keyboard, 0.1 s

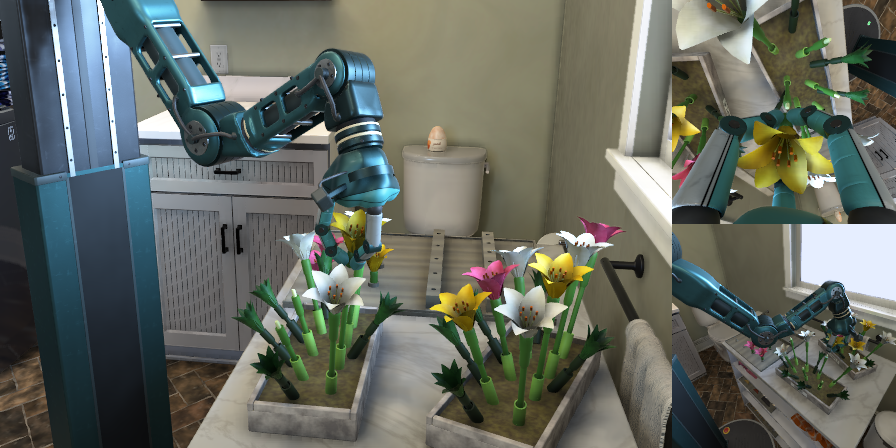R 22 357 927, -8 98 16, -45 -18 88, 7, tips 0 -9 152, 11 6 151, -11 7 152. Base. Camera 585, 0 32 95, 100 0 0

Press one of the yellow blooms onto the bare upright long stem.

> a1 f6 w1 z42
